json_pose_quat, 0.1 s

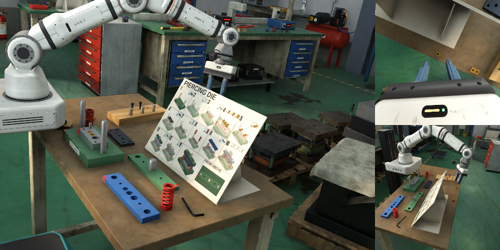R 687 -252 210, -17 -11 -98, -54 84 0, 42. Base. Camera -186 -1418 652, 51 78 -37, 85 -51 11
{"arm": {"position": [0.687, -0.252, 0.210], "rotation": [0.099, 0.281, -0.954, 0.028], "gripper": 0.042}, "base": [0.000, 0.000, 0.000]}

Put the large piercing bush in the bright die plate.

{"arm": {"position": [0.687, -0.252, 0.155], "rotation": [0.096, 0.284, -0.953, 0.031]}}
